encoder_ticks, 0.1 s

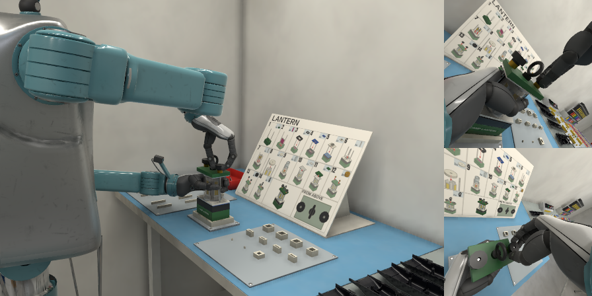R joints 85 -11 -91 66 50 -110 125, 501 40 169, 0 0 -100, 62 -79 0, 16, tips 12 30 124, 24 62 125, 7 60 125. L joints 14 15 -23 81 120 -30 -16, 503 43 102, 9 -100 -1, -100 -9 -2, 9, tips 21 -36 122, 24 -67 124, 8 -54 123. Torso joints 341. Base. Camera -90 -911 455, 52 83 -21, 85 -53 1
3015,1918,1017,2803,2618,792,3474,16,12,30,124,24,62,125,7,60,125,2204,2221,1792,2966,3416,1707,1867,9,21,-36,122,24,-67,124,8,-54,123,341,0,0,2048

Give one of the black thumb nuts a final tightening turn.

3016,1918,1019,2800,2618,792,3472,17,12,29,124,24,63,125,7,62,125,2199,2221,1792,2970,3418,1708,1874,10,21,-36,121,24,-68,124,8,-55,122,341,0,0,2048
